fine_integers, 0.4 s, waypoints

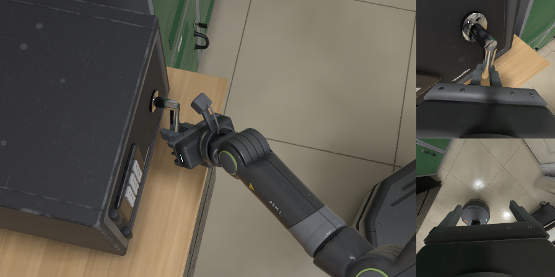R 639 -234 1100, 0 0 -100, 0 -100 0, 110. L 484 610 979, 67 29 -68, 12 -95 -29, 17. Camera 121 753 2104, 27 -16 -95, -53 -85 -1
63896,-23449,109991,31394,-9,-3,11000,48383,61041,97903,-26207,2,-10508,1655

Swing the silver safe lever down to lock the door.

64072,-23383,109888,31402,-2,-15,11000,50815,59203,97390,-26822,-1566,-14034,10
